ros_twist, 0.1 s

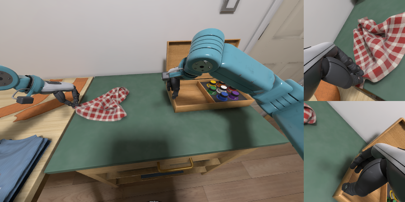R 548 -136 116, 0 0 -100, 100 3 0, 38, tips 15 21 125, 21 73 125, 4 73 125. L 594 302 56, 1 -1 -100, -81 59 -1, 0, tips 14 -37 125, 23 -47 125, 5 -48 125. Base. Head -7 45. Camera 228 -10 393, 70 -9 -70, -12 -99 0

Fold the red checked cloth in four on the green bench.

right_twist: {linear: {x: 0.015, y: 0.229, z: -0.013}, angular: {x: -0.02, y: 0.01, z: 0.26}}
right_gripper: {position: 0.038}
right_thumb: {thumb_x: 0.000, thumb_y: 0.000, thumb_z: 0.000}
right_index: {index_x: 0.000, index_y: 0.000, index_z: 0.000}
right_middle: {middle_x: 0.000, middle_y: 0.000, middle_z: 0.000}
left_twist: {linear: {x: -0.021, y: 0.067, z: -0.002}, angular: {x: 0.00, y: 0.00, z: 0.56}}
left_gripper: {position: 0.000}
left_thumb: {thumb_x: 0.000, thumb_y: 0.000, thumb_z: 0.000}
left_index: {index_x: 0.000, index_y: 0.000, index_z: 0.000}
left_middle: {middle_x: 0.000, middle_y: 0.000, middle_z: 0.000}
cmd_vel: {linear: {x: 0.000, y: 0.000}, angular: {z: 0.00}}
head: {pan: 0.00, tilt: 0.00}
